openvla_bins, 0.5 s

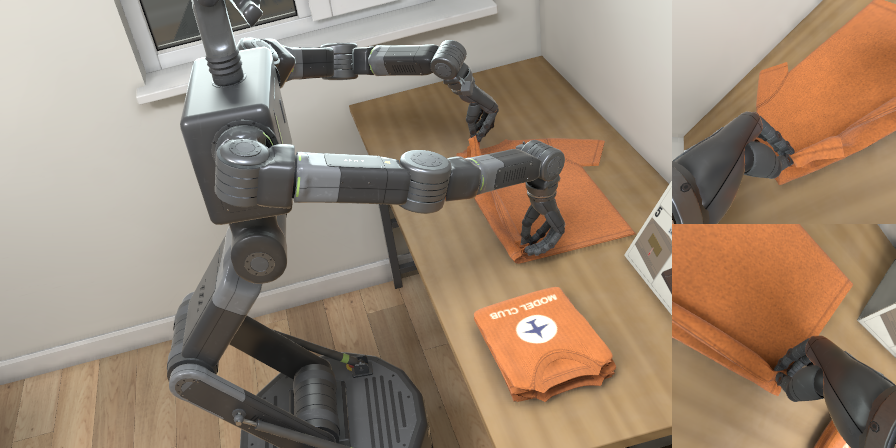R 419 43 1743, -45 77 44, 87 29 39, 0, tips 18 49 121, 24 60 126, 4 53 124, -12 51 122, -28 52 109. L 354 -222 1976, -9 82 57, -98 3 -19, 0, tips 15 -40 124, 22 -50 126, 8 -50 126, -12 -47 122, -28 -49 109. Base. Camera 1174, -19 -79 -59

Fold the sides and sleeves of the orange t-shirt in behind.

128 128 128 128 128 128 0 128 128 128 128 128 128 128 128 128 128 128 128 128 128 128 91 131 123 131 138 114 0 128 128 128 128 128 128 128 128 128 128 128 128 128 128 128 128 128 128
